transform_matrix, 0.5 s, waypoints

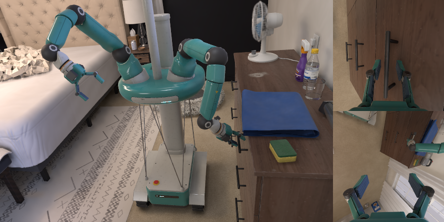R 519 -163 1072, 0 64 -77, -26 74 62, 96. L 373 450 712, -31 67 -67, 0 71 71, 39. Camera 1422 364 1480, -85 -21 -48, -18 98 -12
right matrix: -0.965 -0.262 0.002 0.519 -0.200 0.742 0.640 -0.163 -0.169 0.618 -0.768 1.072; gripper: 0.096
left matrix: -0.951 -0.004 -0.308 0.373 -0.221 0.706 0.673 0.450 0.215 0.708 -0.673 0.712; gripper: 0.039

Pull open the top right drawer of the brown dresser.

left matrix: -0.952 -0.004 -0.306 0.373 -0.219 0.706 0.673 0.449 0.214 0.708 -0.673 0.711; gripper: 0.001
